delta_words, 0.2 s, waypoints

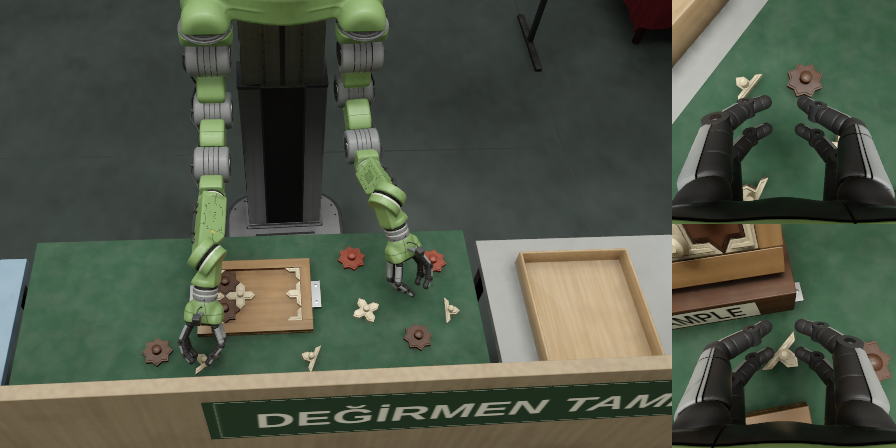R -244 1617 716, -6 73 -68, -100 0 8, 24, tips 18 -20 147, 18 20 147, -18 21 146, -18 -20 147. L 284 1578 905, 35 79 -51, -83 1 -56, 27, tips 18 22 146, 18 -22 146, -18 -22 146, -18 22 146. Base. Camera 1674, 4 82 57, 100 -5 0

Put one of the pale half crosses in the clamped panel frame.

R down 12 close 9t500505500i500496500m500497500r500506500 L right 0 open 1i500500500m500500500r500500500 B500500500
